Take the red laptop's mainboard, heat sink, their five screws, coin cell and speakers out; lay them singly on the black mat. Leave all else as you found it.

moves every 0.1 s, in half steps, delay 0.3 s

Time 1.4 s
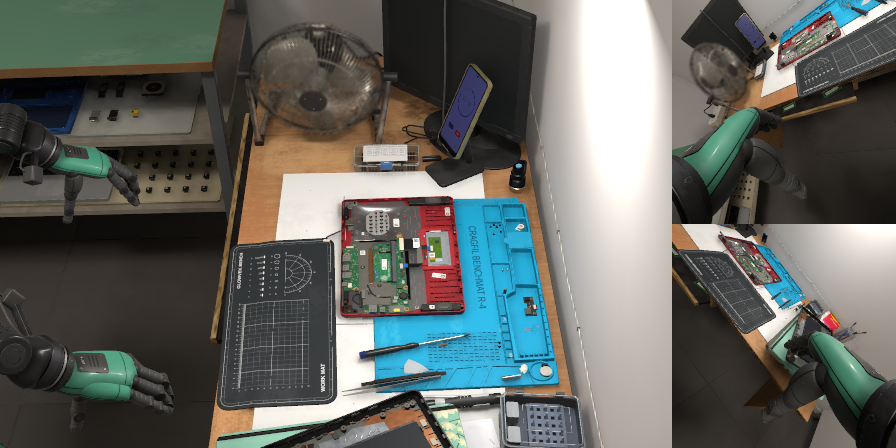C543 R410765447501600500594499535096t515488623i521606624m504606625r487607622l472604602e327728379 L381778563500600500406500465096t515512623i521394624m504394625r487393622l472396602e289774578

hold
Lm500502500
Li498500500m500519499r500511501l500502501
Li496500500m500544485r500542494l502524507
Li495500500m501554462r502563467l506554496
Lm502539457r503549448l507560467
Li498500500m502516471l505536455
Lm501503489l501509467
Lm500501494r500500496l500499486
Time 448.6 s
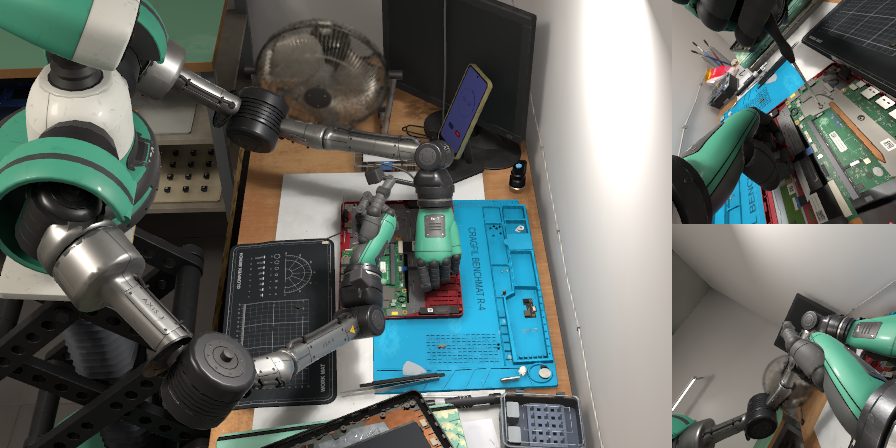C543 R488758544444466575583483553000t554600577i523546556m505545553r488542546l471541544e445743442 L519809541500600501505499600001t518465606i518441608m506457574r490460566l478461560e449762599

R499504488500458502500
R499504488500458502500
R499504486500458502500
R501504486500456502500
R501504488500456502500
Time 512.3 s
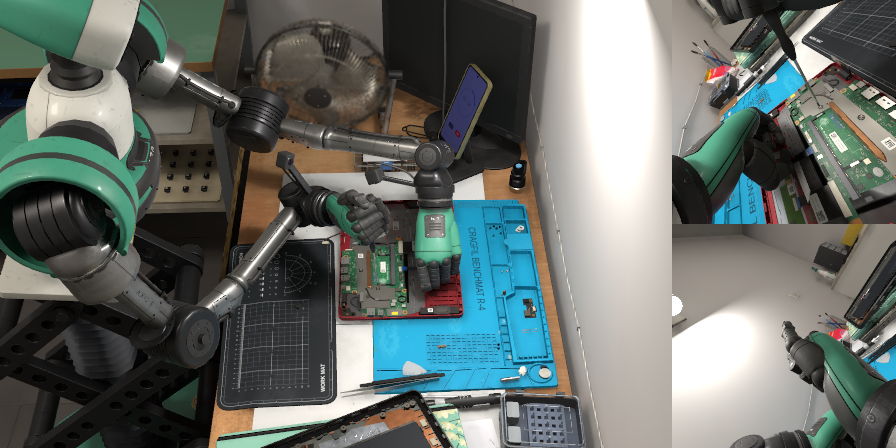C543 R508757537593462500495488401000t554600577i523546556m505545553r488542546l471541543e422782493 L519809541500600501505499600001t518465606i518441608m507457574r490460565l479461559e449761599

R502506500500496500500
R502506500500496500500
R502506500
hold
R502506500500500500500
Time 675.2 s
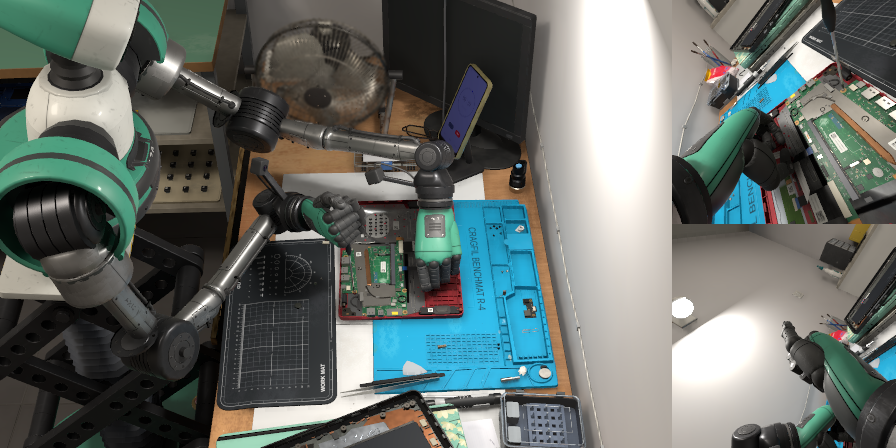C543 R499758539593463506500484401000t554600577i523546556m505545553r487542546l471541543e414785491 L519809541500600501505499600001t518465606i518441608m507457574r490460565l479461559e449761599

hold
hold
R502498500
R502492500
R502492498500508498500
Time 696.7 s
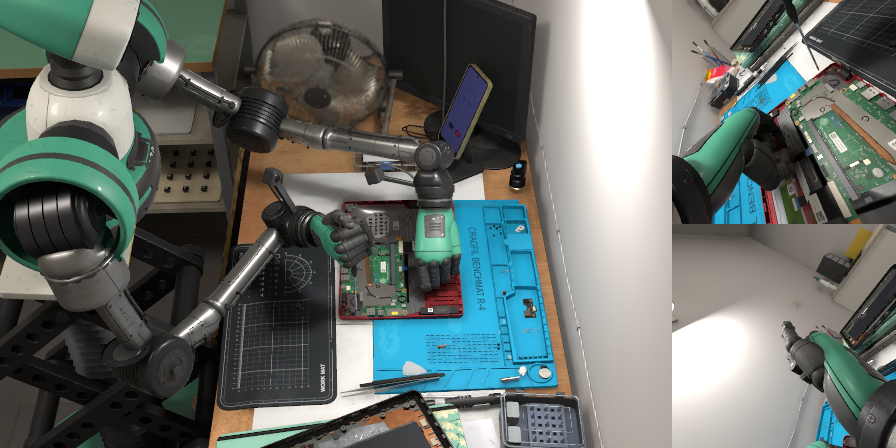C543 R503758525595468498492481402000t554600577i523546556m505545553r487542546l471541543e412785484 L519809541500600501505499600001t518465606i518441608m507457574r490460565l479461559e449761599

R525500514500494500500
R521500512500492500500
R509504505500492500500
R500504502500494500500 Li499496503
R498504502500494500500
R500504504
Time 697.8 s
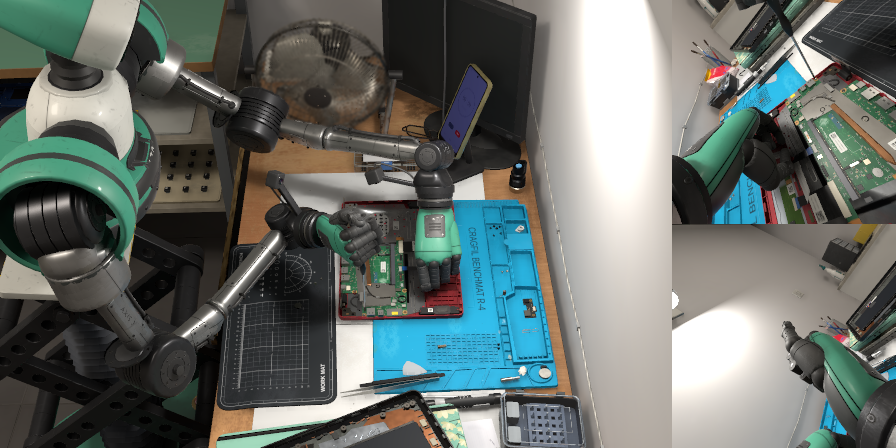C543 R506758528594468506500481402000t554600577i523546556m505545553r487542546l471541543e413785483 L519809541500600501505499600001t518465606i518441608m507457574r490460565l479461559e449761599

R502502500
hold
R502502500
R502502502
R502504502
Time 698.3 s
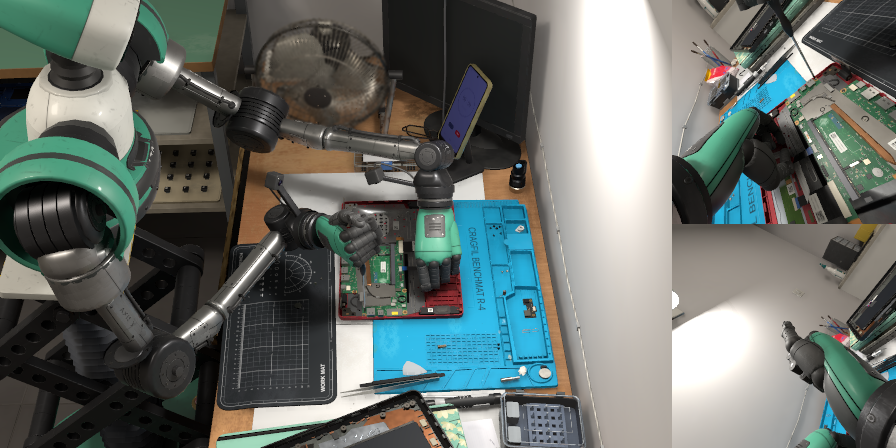C543 R506759528594468506500481402000t554600577i523546556m505545553r487542546l471541543e413785483 L519809541500600501505499600001t518465606i518441608m507457574r490460565l479461559e449761599

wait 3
R500502500
hold
R502504500
hold
R502504500
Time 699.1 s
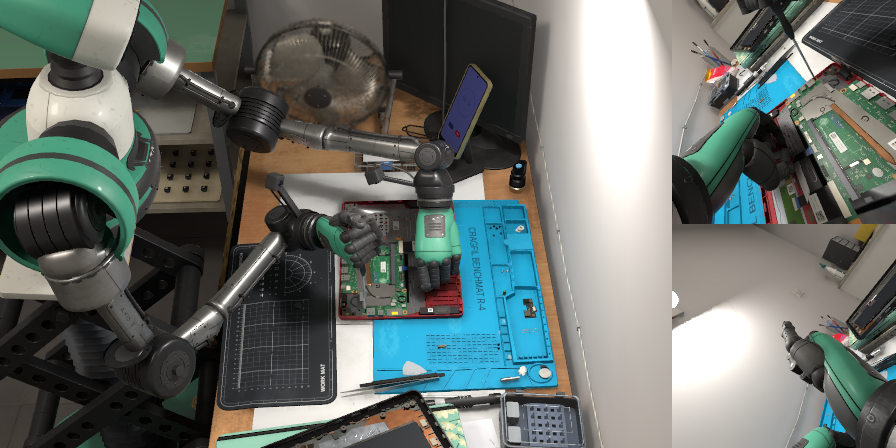C543 R506759528594468506500481402000t554600577i523546556m505545553r487542546l471541543e413785483 L519809541500600501505499600001t518465606i518441608m507457574r490460565l479461559e449761599

hold
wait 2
R502490500
R500482498
R499482492500506500500
R501492486500514500500
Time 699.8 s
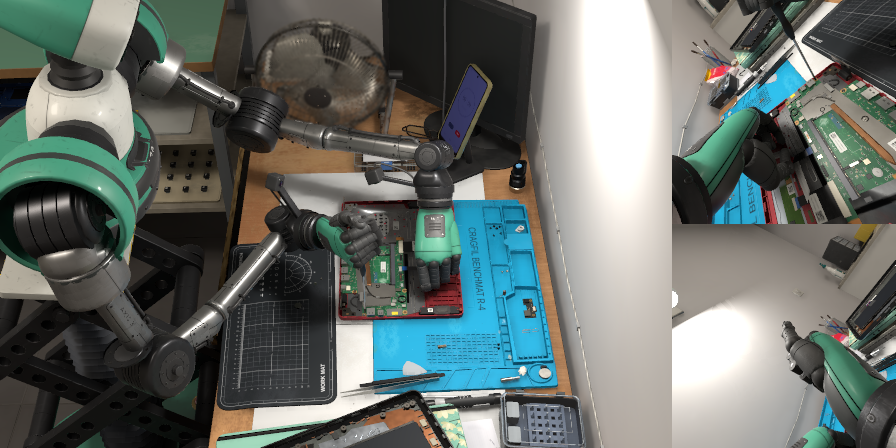C543 R506760528595468506500481402000t554600577i523546556m505545553r487542546l471541543e413785483 L519809541500600501505499600001t518465606i518441608m507457574r490460565l479461559e449761599

R501496486500518500500
R501498492500516500500
R502502498500506500500
R502502502500496500500
R500504504500492500500
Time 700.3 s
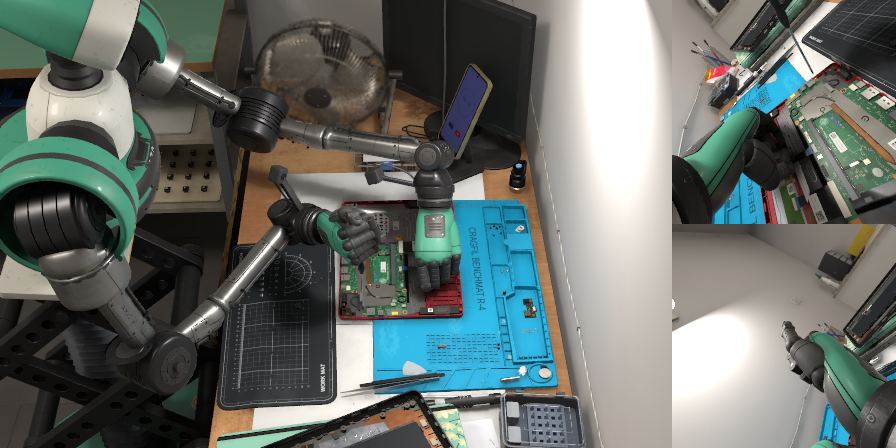C543 R505757526595468497490481402000t554600577i523546556m505545553r487542546l471541543e414785486 L519809541500600501505499600001t518465606i518441608m507457574r490460565l479461559e449761599

R500504504500492500500
R500504504500492500500
R500504502500492500500
R500504502500494500500
R500504502500494500500
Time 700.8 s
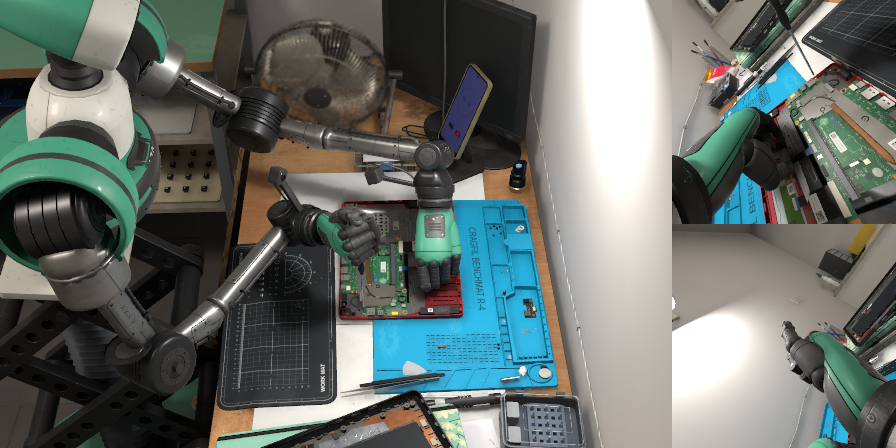C543 R505757526595468501495481402000t554600577i523546556m505545553r487542546l471541543e413785485 L519809541500600501505499600001t518465606i518441608m507457574r490460565l479461559e449761599

hold
R502502502500496500500 Li499497503
R502502502
hold
hold
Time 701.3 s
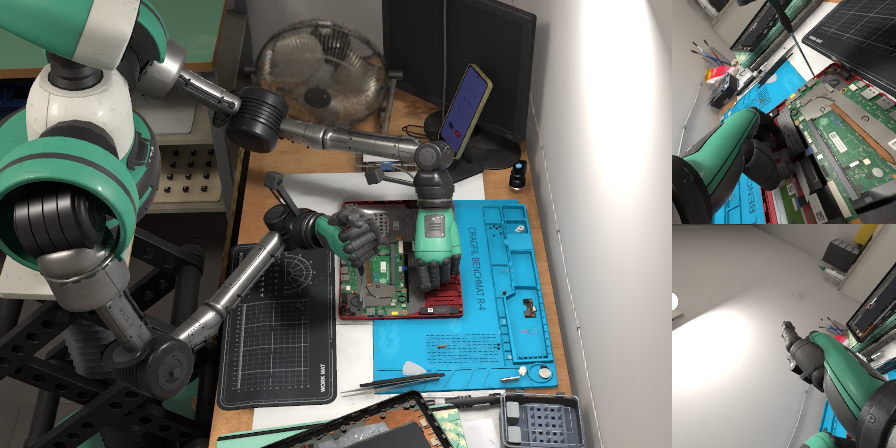C543 R505758527595468506499481402000t554600577i523546556m505545553r487542546l471541543e413785483 L519809541500600501505499600001t518465606i518441608m507457574r490460565l479461559e449761599

hold
hold
hold
R502502500
R502504500
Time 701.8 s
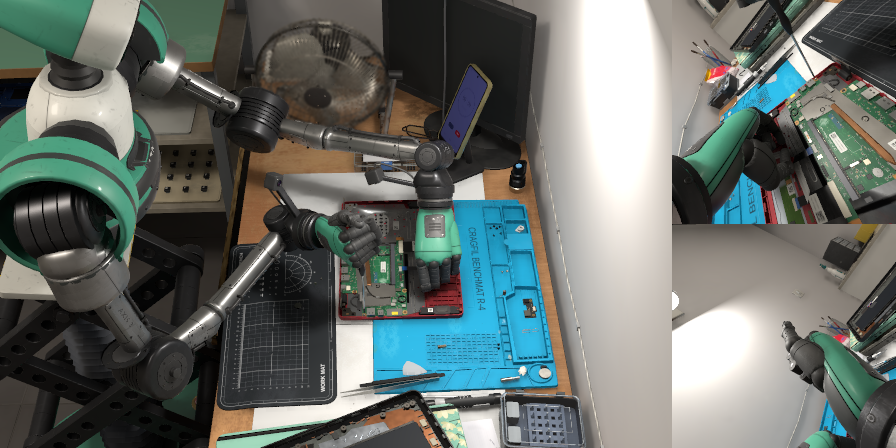C543 R505758527594468506500481402000t554600577i523546556m505545553r487542546l471541543e413785483 L519809541500600501505499600001t518465606i518441608m507457574r490460565l479461559e449761599

R500504500
R500504500
hold
hold
hold
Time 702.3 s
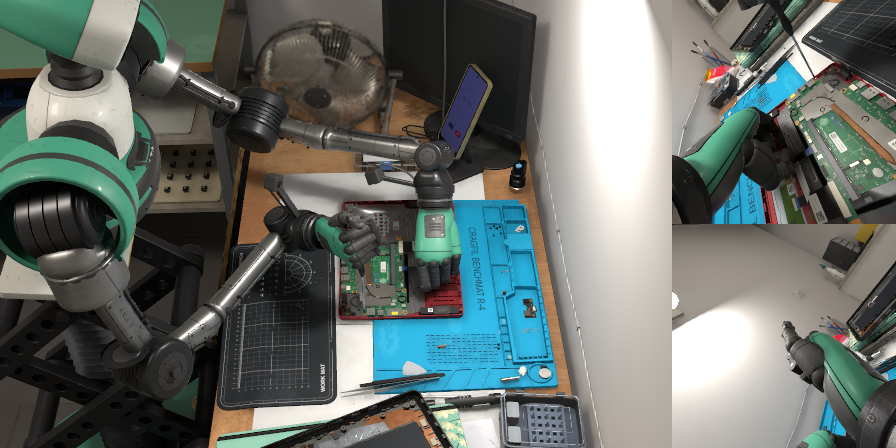C543 R505759527594468506500481402000t554600577i523546556m505545553r487542546l471541543e413785483 L519809541500600501505499600001t518465606i518441608m507457574r490460565l479461559e449761599

hold
R502502500
R502504500
hold
R502504500
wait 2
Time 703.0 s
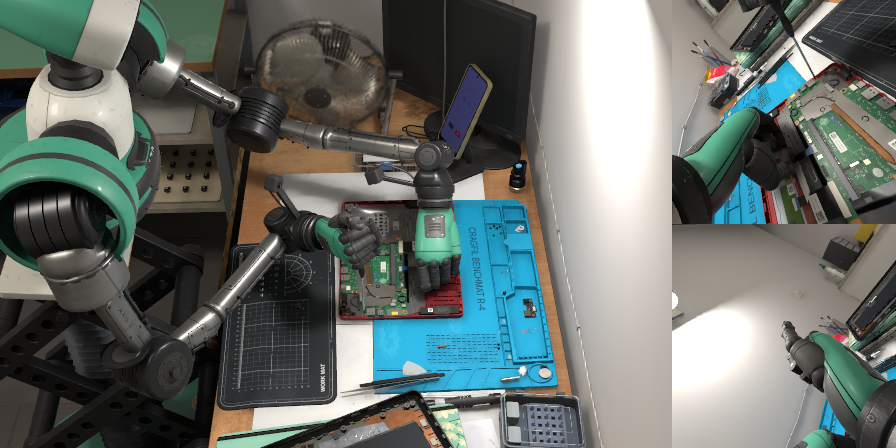C543 R505759527594468506500481402000t554600577i523546556m505545553r487542546l471541543e412785483 L519809541500600501505499600001t518465606i518441608m507457574r490460565l479461559e449761599

hold
R502506500
R504508500
R504510500
R504512500
R504512500
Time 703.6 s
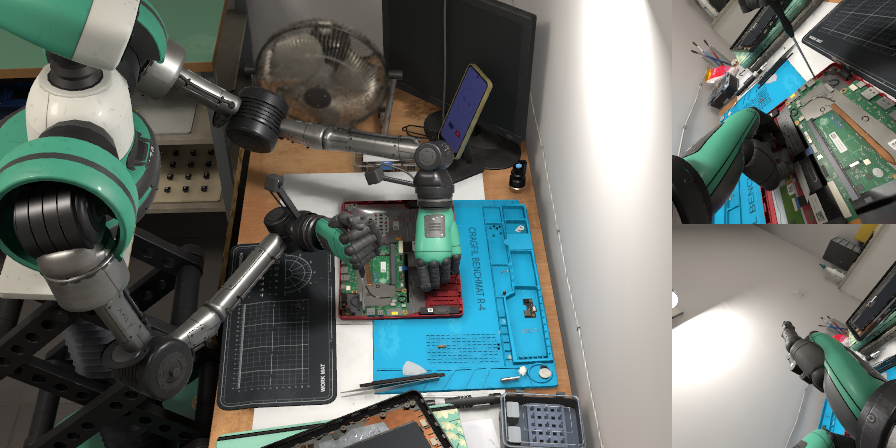C543 R506759527595468506500481402000t554600577i523546556m505545553r487542546l471541543e413785483 L519809541500600501505499600001t518465606i518441608m507457574r490460565l479461559e449761599

hold
R504512498
hold
R502512500502496498500
R500512502502492498500
R498512504500488498500
R496512504500484498500
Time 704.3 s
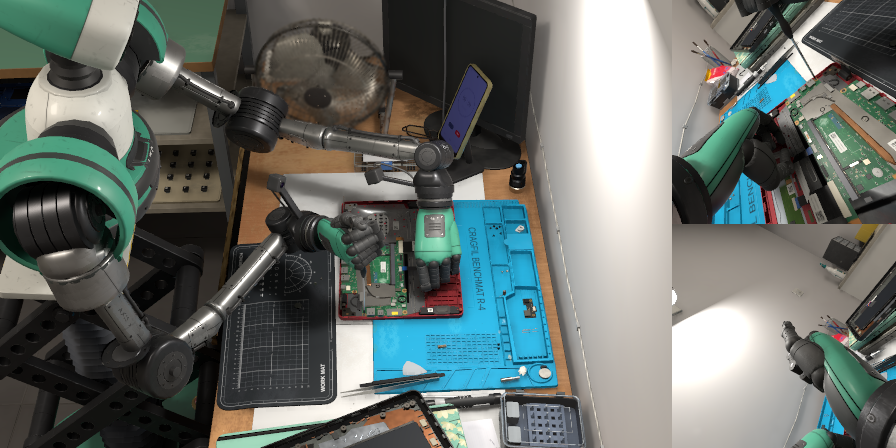C543 R506760528595469507501481402000t554600577i523546556m505545553r487542546l472541544e413785483 L519809541500600501505499600001t518465606i518441608m507457574r490460565l479461559e449761599

R497512506502480496500
R497512506502478496500
R495512507502478498500
R495514507502478498500
R495514507502476498500
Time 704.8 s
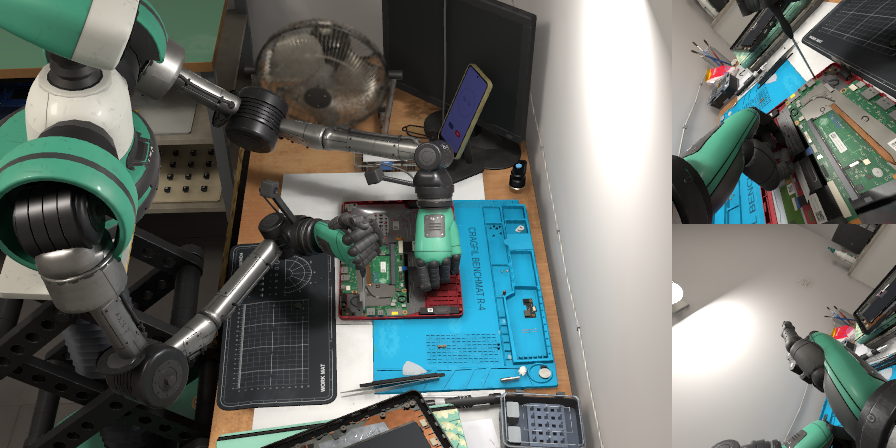C543 R506760529593469518513481403000t554600577i523546556m505545553r487542546l472541544e411785479 L519809541500600501505499600001t518465606i518441608m507457574r490460565l479461559e449761599

R495512507502476498500
R493512507502478498500
R493512507502478498500
R493514507502478498500
R494514505502476498500
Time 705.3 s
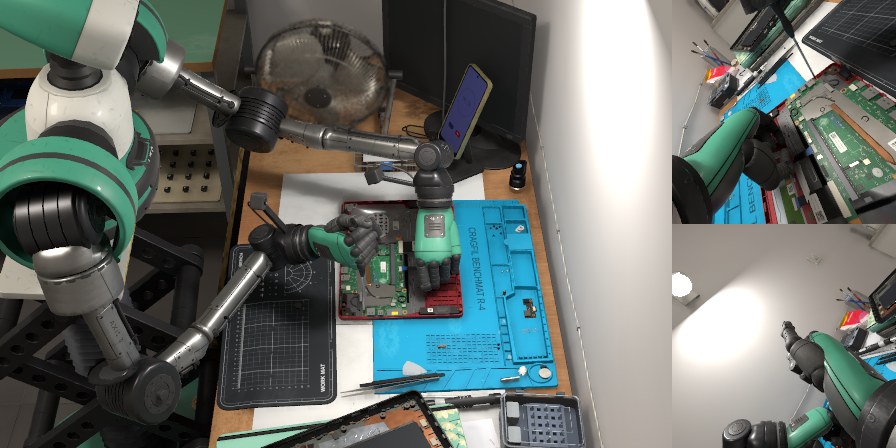C543 R504760532588469536531480407000t554600577i523547556m505545553r487542546l472541544e410784471 L519809541500600501505499600001t518465606i518441608m507457574r490460565l479461559e449761599

R494512505502478498500
R494514503504482498500
R496514502504490498500
hold
hold
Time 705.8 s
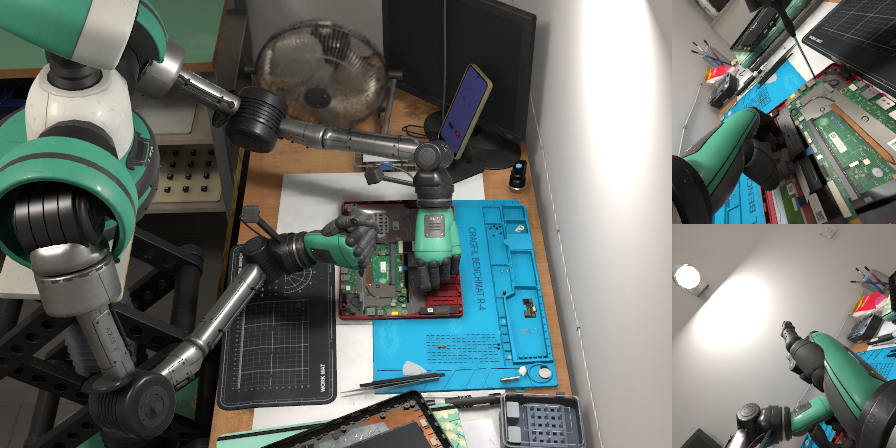C543 R502760534580469552547480414000t554600577i523547556m505545553r487542546l472541544e409782462 L519809541500600501505499600001t518465606i518441608m507457574r490460565l479461559e449761599

R502514498
R502514498504498500500
hold
hold
hold
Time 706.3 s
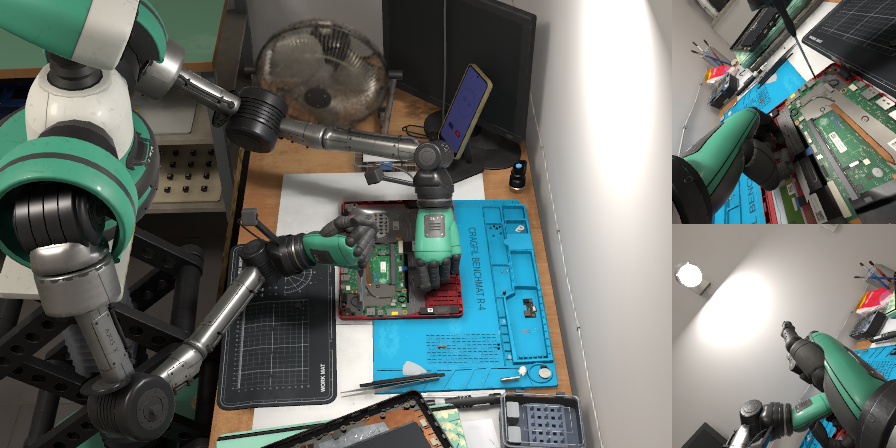C543 R501760534579469553549480415000t554600577i523547556m505545553r487542546l472541544e409781461 L519809541500600501505499600001t518465606i518441608m507457574r490460565l479461559e449761599

hold
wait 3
R500514498504496498500
R498514500504490498500
R496514502504484500500
R494514503504480500500
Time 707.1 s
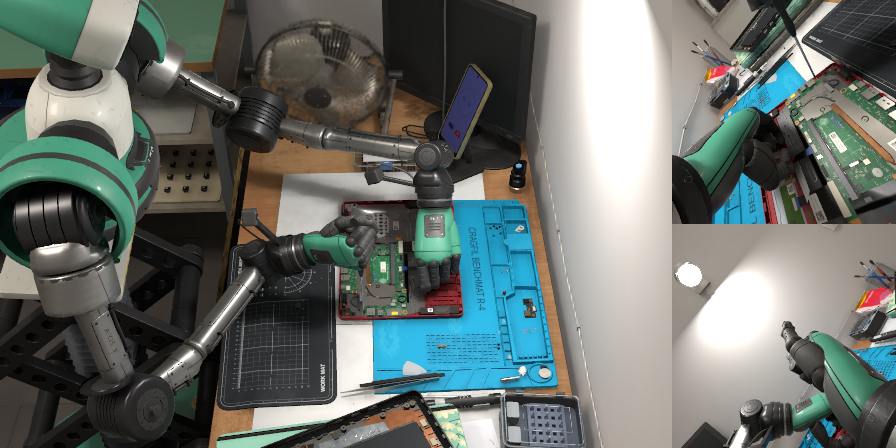C543 R501760534578469554550480416000t554600577i523547556m505545553r487542546l472541544e409781460 L519809541500600501505499600001t518465606i518441608m507457574r490460565l479461559e449761599

R492514503504478498500
R492514503504478498500
R492514503504478500500
R492514503504478500500 Li499498502
R492514503504478500500
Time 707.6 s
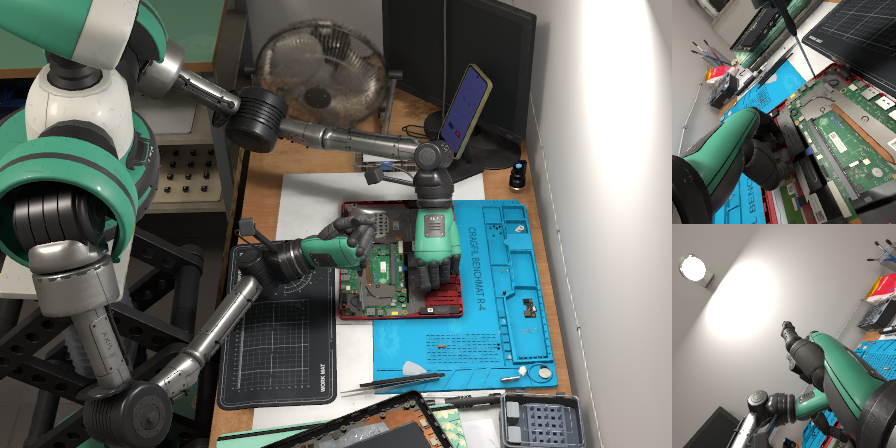C543 R499760536569469565562480424000t554600577i523547556m505545553r487542546l472541544e409778454 L519809541500600501505499600001t518465606i518441608m507457574r490460565l479461559e449761599

R492512501504478500500
R492512501504476500500
R492514501504476500500
R492514501504478500500
R492514501504478500500
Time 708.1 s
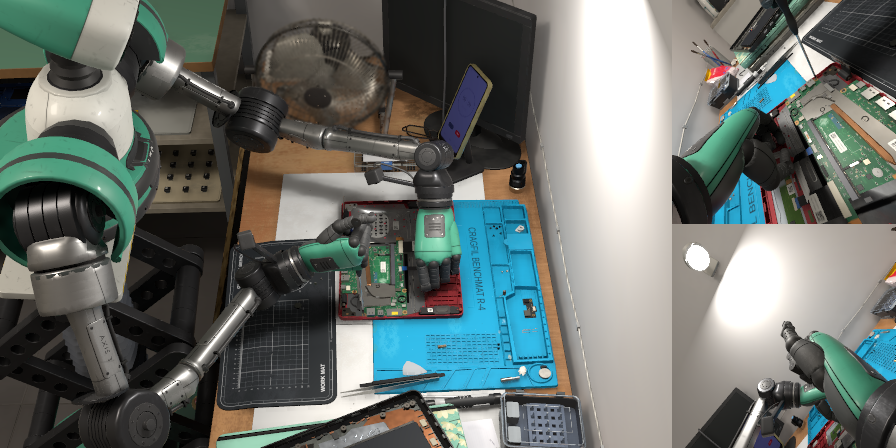C543 R497760537558469576574480436000t554600577i523546556m505545553r487542546l472541544e410774448 L519809541500600501505499600001t518465606i518441608m507457574r490460565l479461559e449761599

R492512501504482500500 L500514502
R494512499504486502500
R498512500504492502500
hold
hold
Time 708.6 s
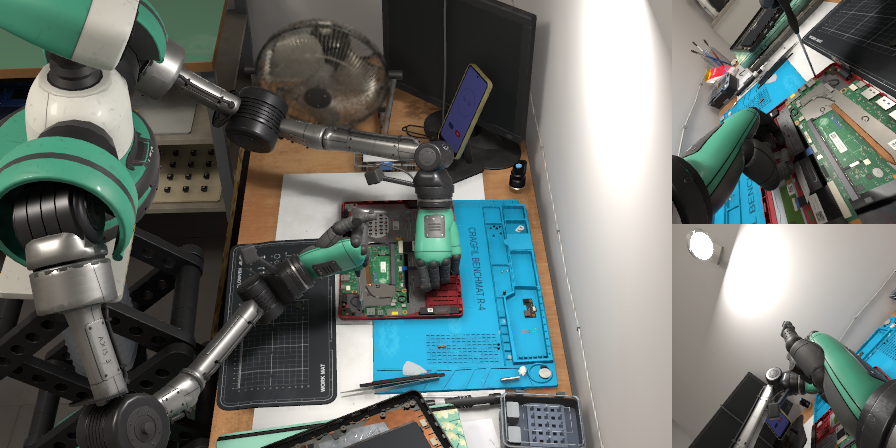C543 R494760538544469585584479449000t554600577i523546556m505545553r487542546l472541544e412769441 L519810541500600501505499600001t518465606i518441607m507457574r490460565l479461559e449761599

R502512498 Li499497503
hold
hold
R502494500502500500500
R502488498504500502500
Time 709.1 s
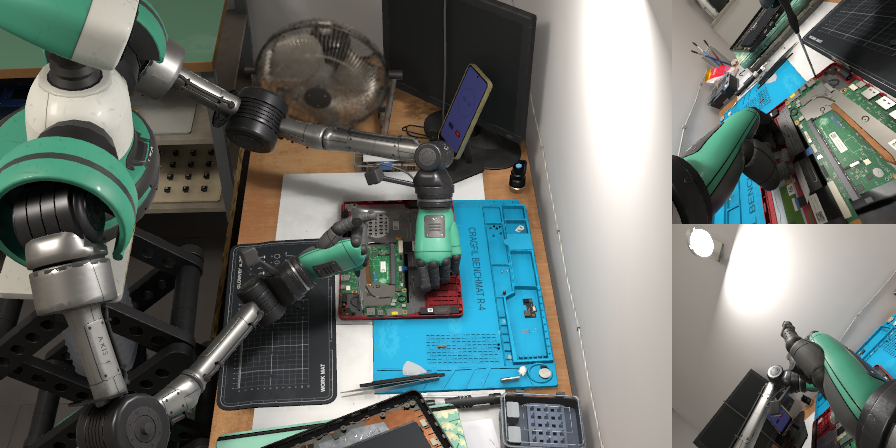C543 R494760538542469586585479451000t554600577i523546556m505545553r487542546l472541544e412768440 L519810541500600501505499600001t518465606i518441607m507457574r490460565l479461559e449761599

R505488491510508499500
R507494487512518499500m500502499 Li499497504
R513494485512534499500 L498512502
R516496480510550499500
R518496478510570497500i500501500m500501500r500501502l500500502
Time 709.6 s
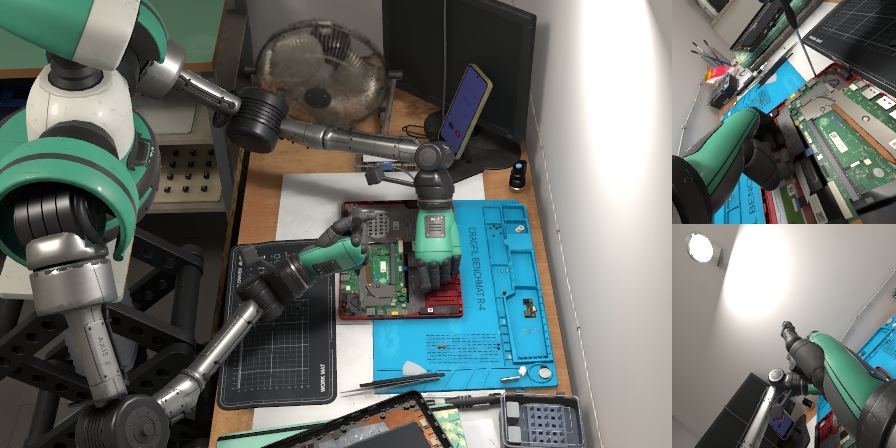C543 R494758536546466582582481446000t554600577i523546556m505545553r487542546l471541543e411770441 L519810541500600501505499600001t518465606i518442607m507457574r490460565l479461559e449762599

R518496478508584497500i500501499e488564620 L498512504
R518498480504592500500e498556639 Li499496503
R516498480502592502500i500501499l500501501e510540644 Li499496503
R512500483502582502500i500502499m500503499r500502497l499501499e515522629 Li499496503
R509500485502568502500l499501497e523508606
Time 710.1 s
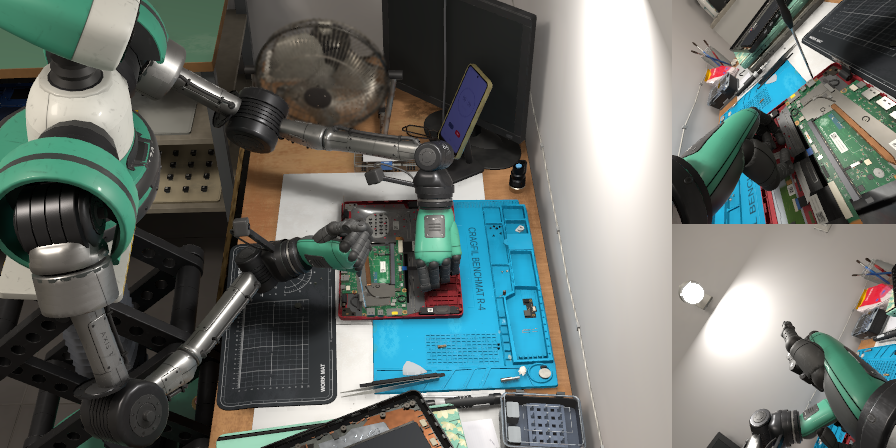C543 R499757530579460546543484411000t554600577i523546556m505544553r487542548l471540545e407781458 L519809541500600501505499600000t518465606i518442608m507457574r490460565l479461559e449762599

R507500487500550502500
R503500490500532502500
R502502496500512500500
R502504502502496500500
R502504504500488500500
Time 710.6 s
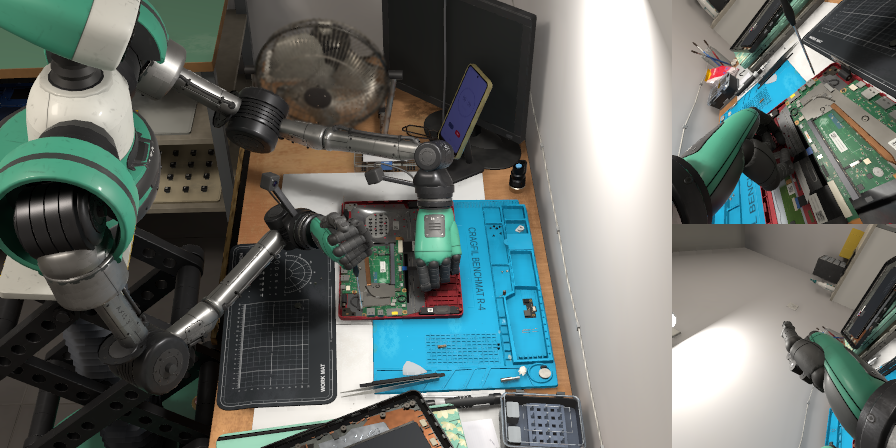C543 R501757524592461494487484402000t554600577i523546556m505544553r487542546l471540544e411786486 L519809541500600501505499600001t518465606i518441608m507457574r490460565l479461559e449762599

R500504504500486500500
R500504504500490500500
hold
hold
hold
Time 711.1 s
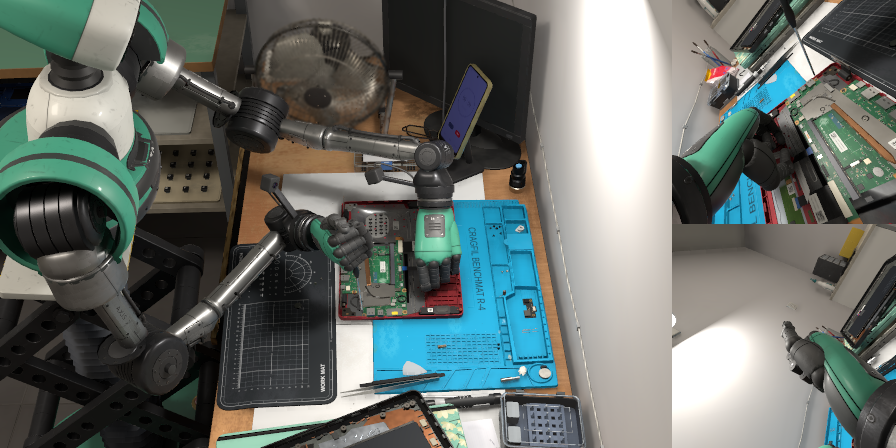C543 R501757524592460498491485402000t554600577i523546556m505544553r487542546l471540544e410786486 L519809541500600501505499600001t518465606i518441608m507457574r490460565l479461559e449762599

hold
Li499496502
R502502498
hold
Li499497503
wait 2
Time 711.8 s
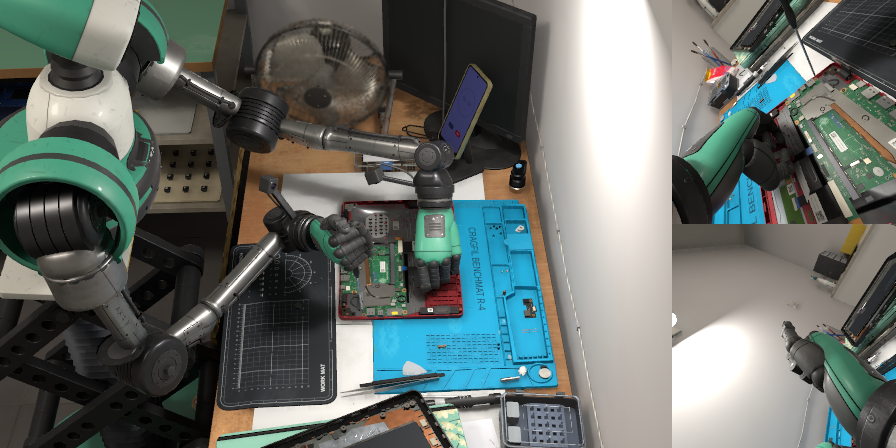C543 R501757525592460498492485401000t554600577i523546556m505544553r487542546l471540544e410786486 L519810541500600501505499600001t518465606i518441607m507456574r490460565l479461559e449762599

R502500502500496500500
R502502504500494500500
R500504504500492500500
R500504504500492500500
R500504502500494500500
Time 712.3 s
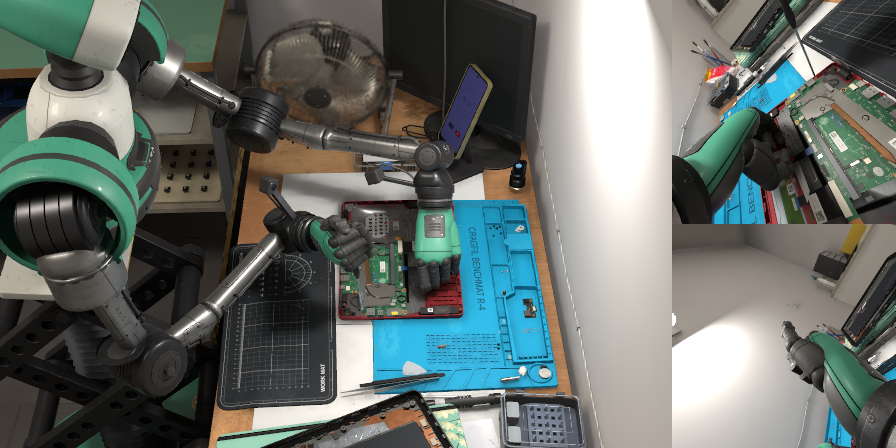C543 R502758525592460500493485401000t554600577i523546556m505544553r487542546l471540544e410786485 L519810541500600501505499600001t518465606i518441607m507456574r490460565l479461559e449762599

R502504502500496500500 Li499497504
R502504502500496500500
R502504502500494502500
Ri500501499m500501499r500501501l500501502
hold
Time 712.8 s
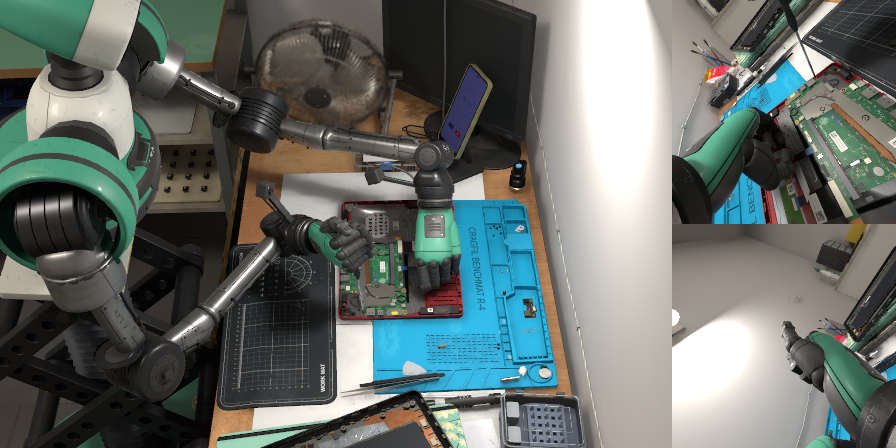C543 R502758526592460504498485401000t554600577i523546556m505544553r487542546l471540544e409786483 L519809541500600501505499600001t518465606i518441608m507456574r490460565l479461559e449762599

Ri501502499m500503499r500502499l500501498
hold
hold
Li499497503
hold
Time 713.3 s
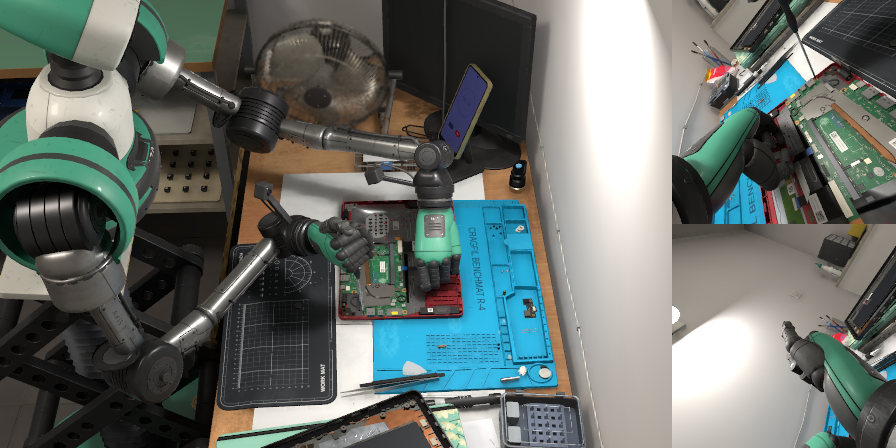C543 R501759526592461506501485401000t554600577i523546556m505544553r488542547l471540544e409786482 L519809541500600501505499600001t518465606i518441608m507456574r490460565l479461559e449762599

R502504500500496498500
R502504502500488498500
R500504504500476500500
R497504506500466500500
R495504509500460498500
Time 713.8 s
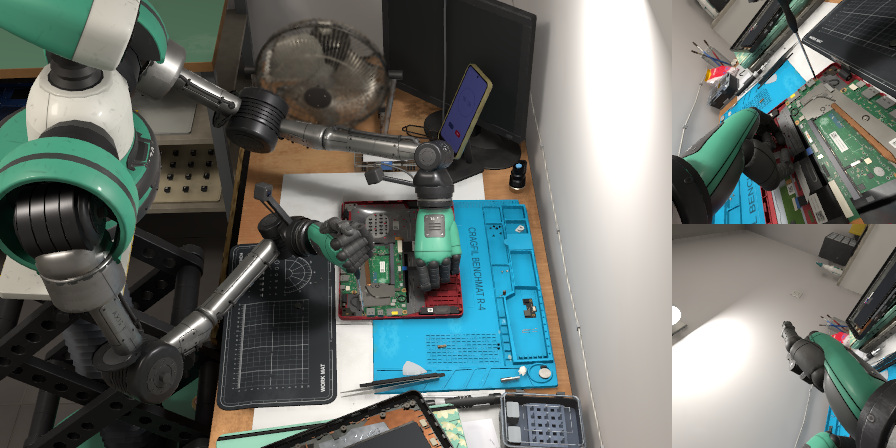C543 R502759526591460510504485401000t554600577i523546556m505545553r488542546l471540543e409786481 L519809541500600501505499600001t518465606i518441608m507456574r490460565l479461559e449762599

R493504509500458498500
R493504509500458498500
R493504507500458498500
R493504507500458500500
R493504507500458500500
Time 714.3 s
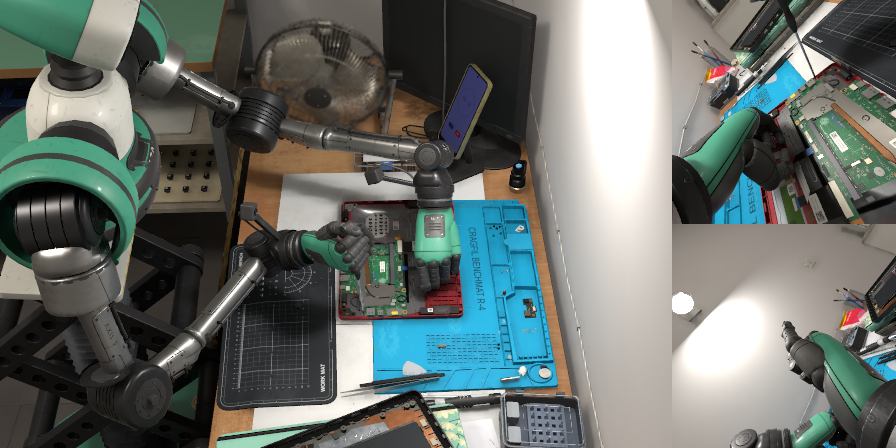C543 R500759529583460539535485408000t554600577i523546556m505545553r488542546l471540543e406784466 L519809541500600501505499600001t518465606i518441608m507456574r490460565l479461559e449762599

R492504505500458498500 Li499497502
R492504505502456498500
R490504505502456500500
R490504503500458500500
R490504503500458500500
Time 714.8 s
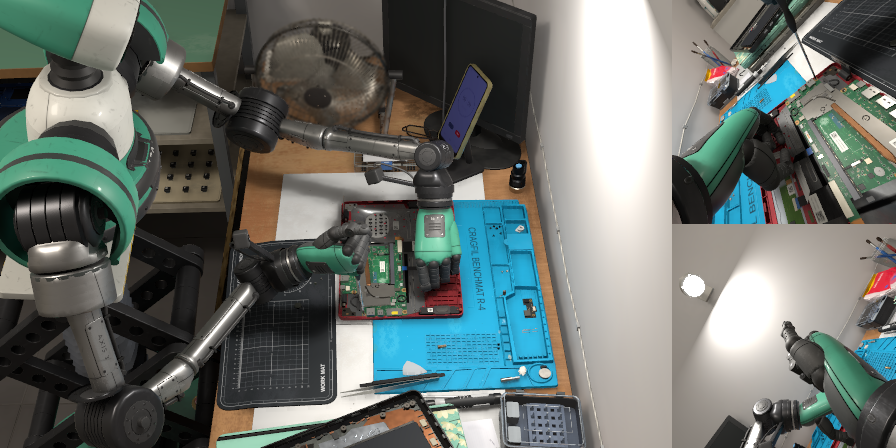C543 R497759532564460566566484426000t554600577i523546556m505545553r488542546l471540543e407777450 L519809541500600501505499600001t518465606i518441608m507456574r490460565l479461559e449762599

R490504501502458500500
R490504501502458500500 Li499497503
R490504501502456500500
R492504501502456500500
R492504499500458500500
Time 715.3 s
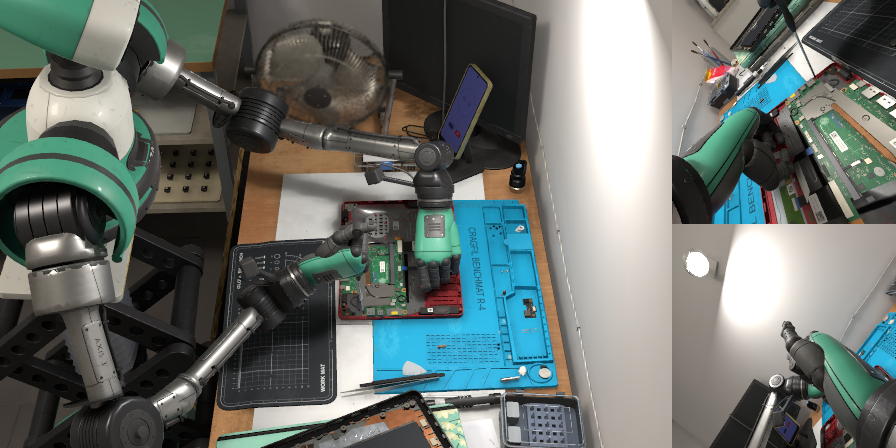C543 R493759533537460584587484454000t554600577i523546556m505545553r488542546l471540543e411767438 L519809541500600501505499600001t518465606i518441608m507456574r490460565l479461559e449762599

R494506497500464500500
R494504499502470500500
R498504498502480502500
hold
hold
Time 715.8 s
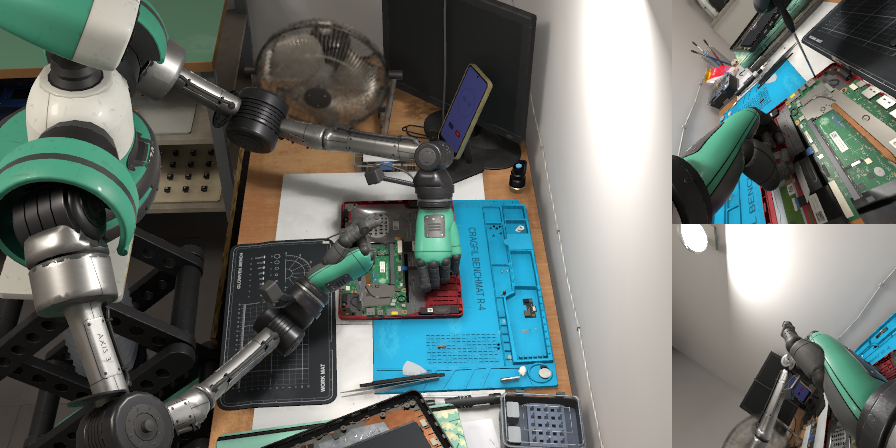C543 R490758533510461592597483483000t554600577i523546556m505545553r488542546l471540543e416758432 L519809541500600501505499600001t518465606i518441608m507456574r490460565l479461559e449762599

R502500500500500500500
R502494500
R500490502504500500500
R502492502504508500500m500502499l500501499
R504496504502518500500
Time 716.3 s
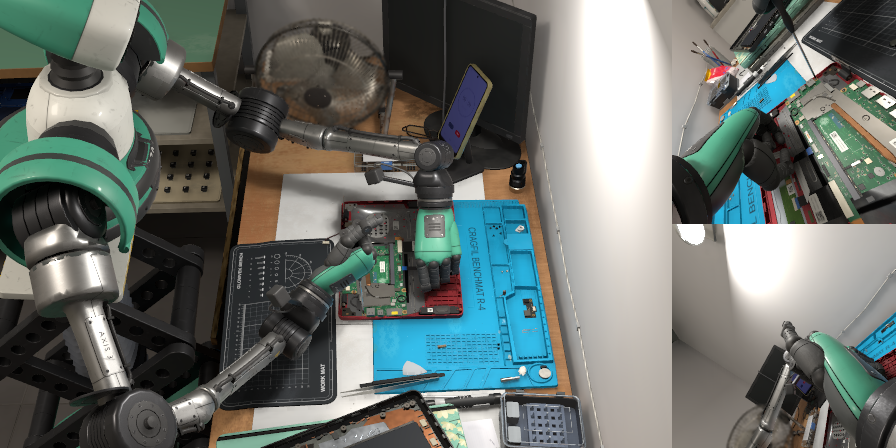C543 R489758533504462592598483489000t554600577i523546556m505545553r488542546l471540543e417755430 L519809541500600501505499600001t518465606i518441608m507456574r490460565l479461559e449762599

R508498503500534500500 Li499496504
R513498505502546500500i500501500m500501500r500501502l500500502
R519498504502562500500
R522498502500574500500e461580576
R522498496500580502500l500501501e465580594
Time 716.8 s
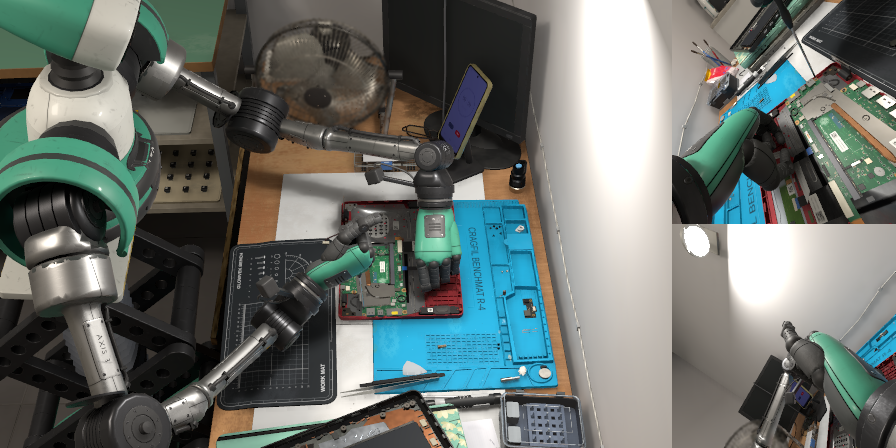C543 R491757533523460589593483468000t554600577i523546556m505544553r488542547l471540544e413762434 L519809541500600501505499600001t518465606i518441608m507456574r490460565l479461559e449762599

R521500494500582502500e473576611
R521500492500584502500i500502498m500502499r500502497l500501499
R521500490500582502500m500503499l499501497
R517500486502582502500
R515500484502580502500
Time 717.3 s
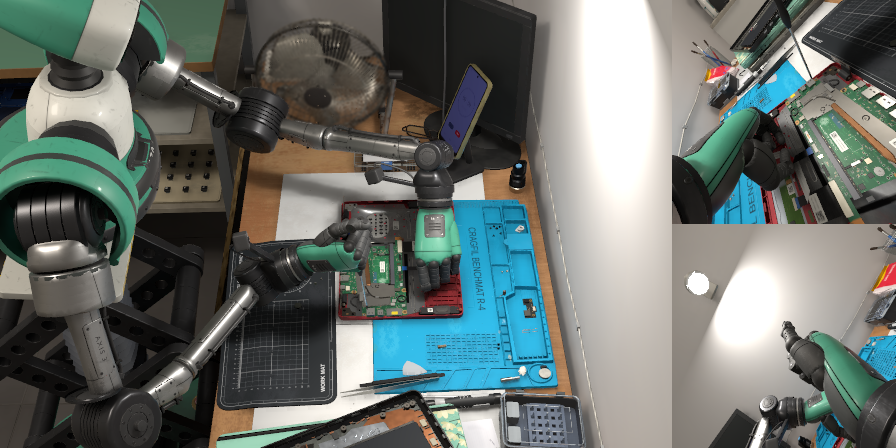C543 R498757531573460555554483417000t554600577i523546557m505544553r488542548l471540546e405781458 L519809541500600501505499600001t518465606i518441608m507456574r490460565l479461559e449762599

R509498485502570502500e523510610
R507498487500558502500
R505500489500544500500
R503500492500528500500
R502502498500508500500 Li499497503
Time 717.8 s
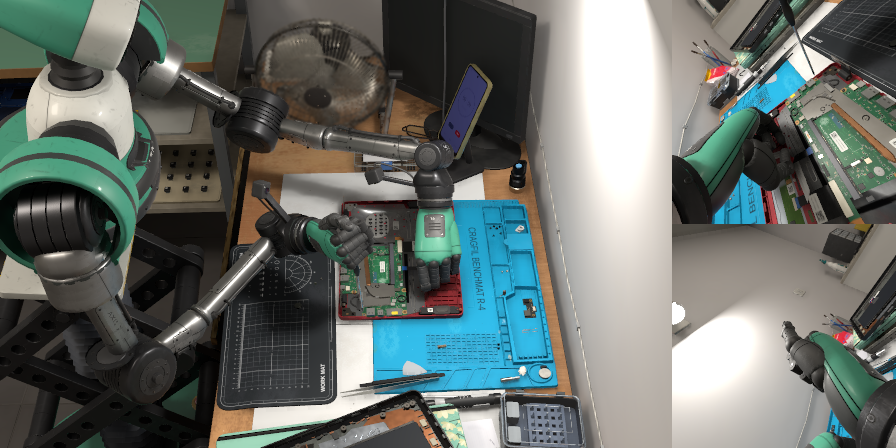C543 R502757525592461502495484401000t554600577i523546556m505545553r488542546l471540544e407787486 L519809541500600501505499600001t518465606i518441608m507456574r490460565l479461559e449762599

R502502502502494500500m500502499
R500504504500486500500
R500504504500486500500
R500504502500490500500
hold
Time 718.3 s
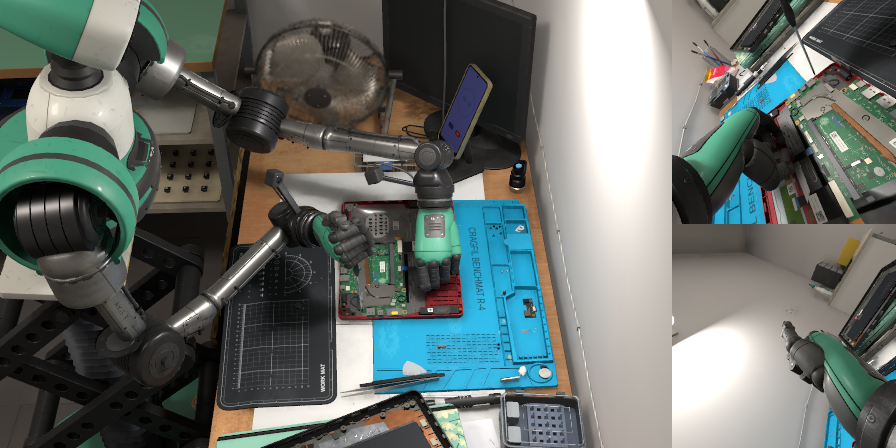C543 R502757525592461495488484402000t554600577i523546556m505544553r488542546l471540544e408786490 L519809541500600501505499600001t518465606i518441608m507456574r490460565l479461559e449762599

hold
hold
R503500506500498500500
R505502508500494500500
R505504508500492500500
R502504504500492500500
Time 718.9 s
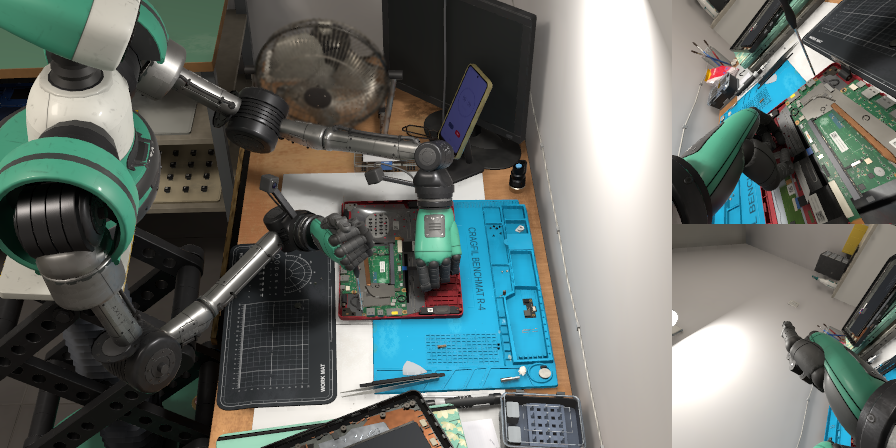C543 R502757525592461499492484402000t554600577i523546556m505544553r488542546l471540544e407787488 L519809541500600501505499600001t518465606i518441608m507456574r490460565l479461559e449762599

R500504502500494500500
R500504500500494500500 Li499496502
R500506500
R502504502498496500500
hold
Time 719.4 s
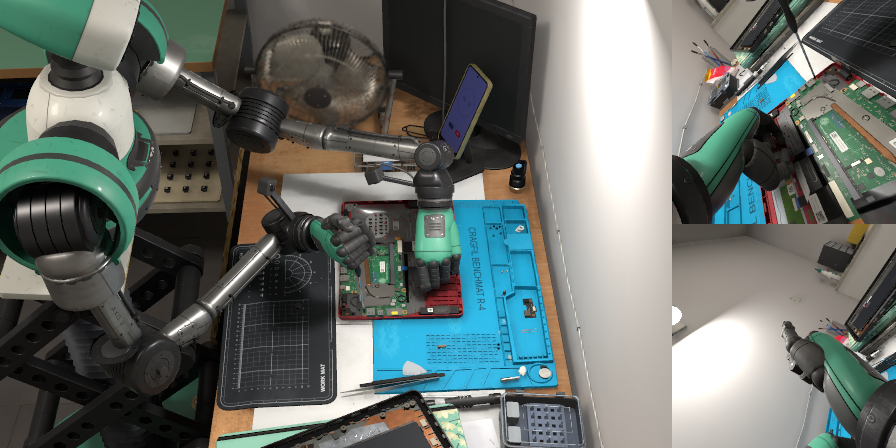C543 R502758527592460505498484401000t554600577i523546556m505544553r488542546l471540544e407787486 L519809541500600501505499600001t518465606i518441608m507456574r490460565l479461559e449762599

R502502500500498500500i500501500m500501500r500501502l500501502 Li499497503
Ri500501499
Rr500501501
Ri500501499
R502498500i500502499m500503499r499502497l500501497
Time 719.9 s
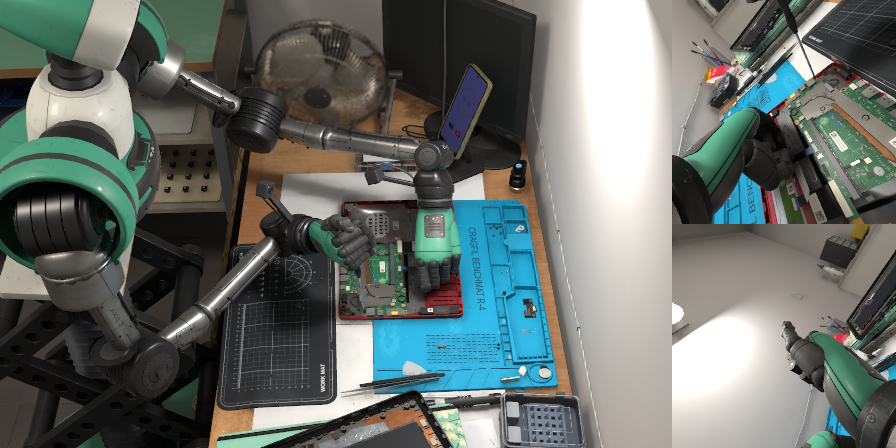C543 R502759527592461507500484401000t554600577i523546556m505544553r488542548l471540545e407787485 L519810541500600501505499600001t518465606i518441607m507456574r490460565l479461559e449762599

R502494500
R502492498500506500500 Li499497504
R501492494500512500500m500502499r500502499
R501496494500516500500
R501500494500516500500 L500512502
R502502498500510500500
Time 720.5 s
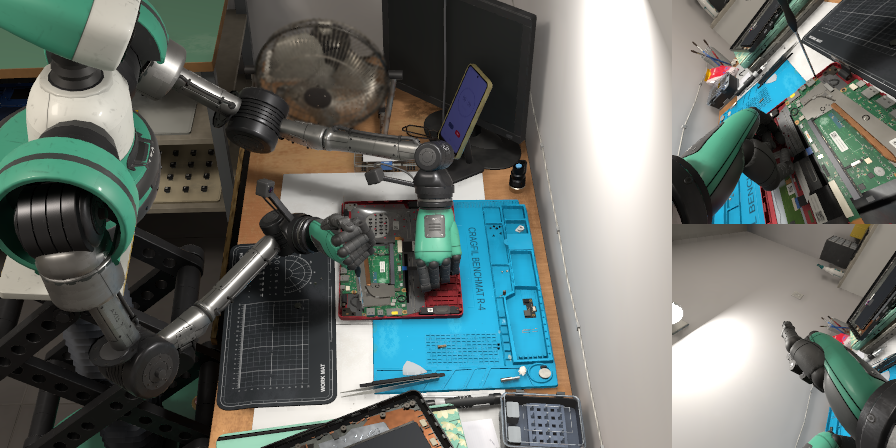C543 R502758527592461506499484401000t554600577i523546556m505545553r487542546l471540543e407787486 L519810541500600501505499600001t518465606i518441607m507456574r490460565l479461559e449762599

R500502500500500500500
R500502502500494500500
R500504502500492500500
R502504502500492500500
R502504502500492500500
